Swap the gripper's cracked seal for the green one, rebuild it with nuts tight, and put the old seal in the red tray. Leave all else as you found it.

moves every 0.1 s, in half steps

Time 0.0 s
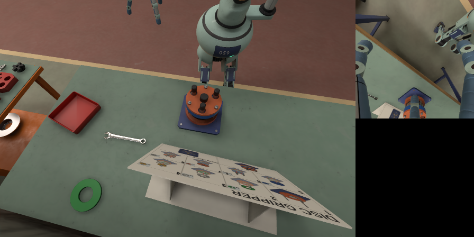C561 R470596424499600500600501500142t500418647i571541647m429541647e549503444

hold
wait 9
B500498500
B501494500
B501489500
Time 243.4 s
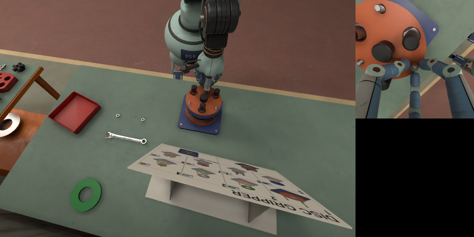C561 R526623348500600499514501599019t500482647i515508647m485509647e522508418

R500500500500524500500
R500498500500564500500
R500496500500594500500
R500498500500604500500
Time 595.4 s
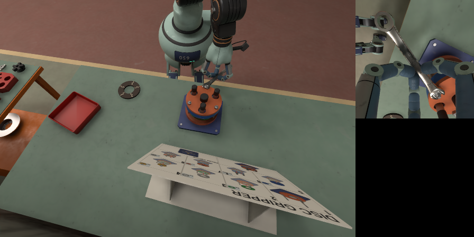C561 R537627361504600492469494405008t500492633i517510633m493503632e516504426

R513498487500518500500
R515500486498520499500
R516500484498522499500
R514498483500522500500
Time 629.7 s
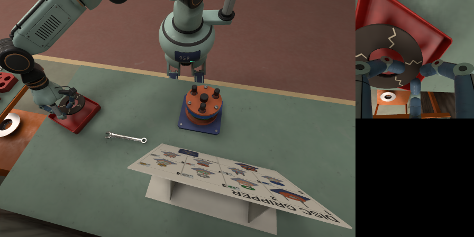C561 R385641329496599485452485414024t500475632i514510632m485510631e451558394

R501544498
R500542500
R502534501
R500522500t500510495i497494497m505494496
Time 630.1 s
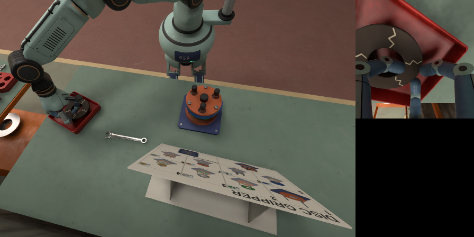C561 R385650329496599485452485413024t500475632i514510632m485510631e450562393

R500512500t500504498i500497499m501497499
Rt500499500i501500500m499500500
Rt500496500i503501500m497501500
Rt500494501i505502500m495502500
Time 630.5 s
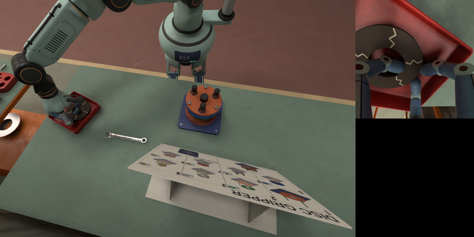C561 R385652329496599485452485413027t500473632i515511632m484511632e450563393

Rt500493501i511505500m490504500
Rt500498501
Ri507503501m494502501
Rt500502500
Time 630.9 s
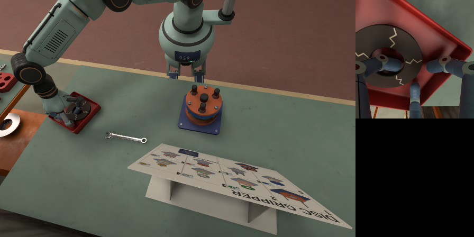C561 R385652329496599485452485413044t500469633i525515632m475515632e450563393

R501500503t500502500
R503500505
hold
hold
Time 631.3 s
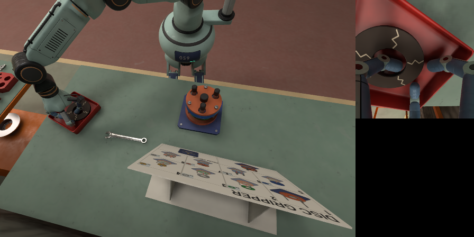C561 R386652330496599485452485413043t500470633i526515633m475515633e450562393

hold
R500488500
R500474500t500499500
R500456500
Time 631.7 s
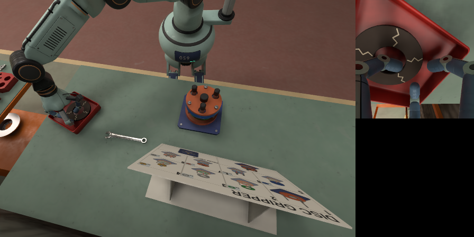C561 R386649330496599485452485413043t500470633i526515633m475515633e450560393

R500444500
R500438500
R500434500
R500440500
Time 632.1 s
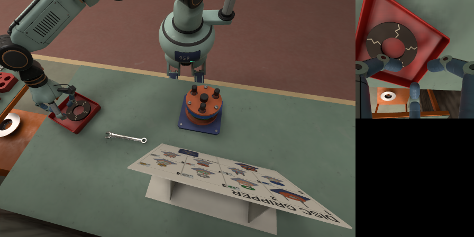C561 R386636330496599485452485414044t500470633i526515633m474515633e452555395

R500452500
R500474500
hold
hold
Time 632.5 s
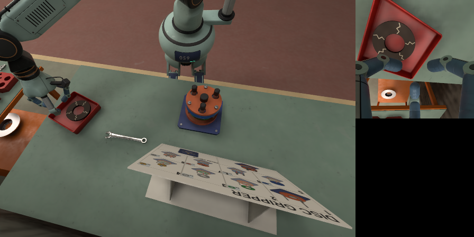C561 R386629330496599485452485414044t500470633i526515633m474515633e453553396

hold
R498486499505500497500t500496506i512506513m488507513
R500470500511500497500t500482513i521512514m479512514
R503462503513500498500t500473513i519511510m481511510
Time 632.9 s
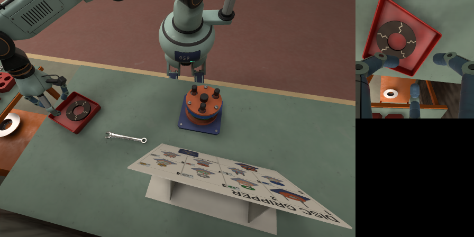C561 R386625330498600490452491413073t500459642i540523645m460523645e452556395

R506456506511500497500i514508503m486508503
R507452504511500497500
R507446504512500495500t500497499
R508444507
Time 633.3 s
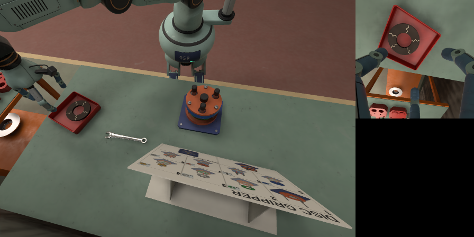C561 R388614331500600498452498413099t500442647i550529646m451529646e449564393

R511446510
R520452517
R526470525502500501500
R529476528
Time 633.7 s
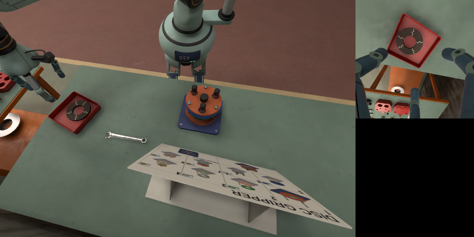C561 R392605336500600499452499413099t500442646i550529646m450529646e453552395

R534480532
R538484538
R538486538
R535486534
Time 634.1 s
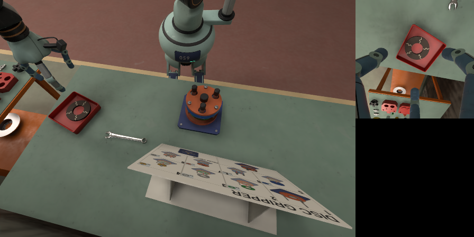C561 R400602343500600499452499413099t500442646i550529646m450529646e463534401

R531488529
R526488523
R521490519
R518494516
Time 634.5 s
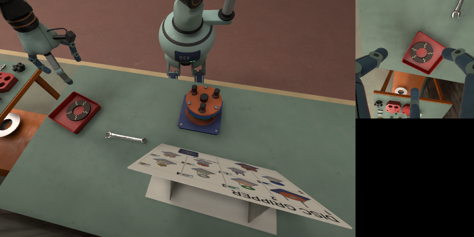C561 R405600348500600499452499412099t500442646i550529646m450529646e469526406

R510496509
hold
hold
hold
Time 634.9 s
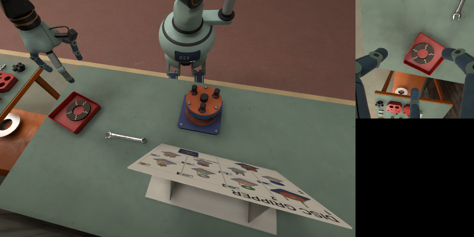C561 R406599349500600499452499413099t500442646i550529646m450529646e470525407

hold
hold
hold
hold
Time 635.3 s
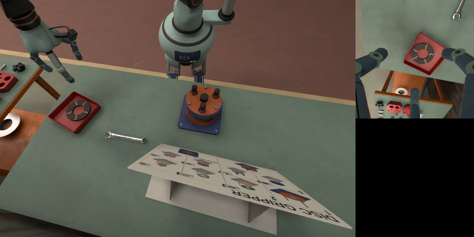C561 R406599349500600499452499413099t500442646i550529646m450529646e470525407

done
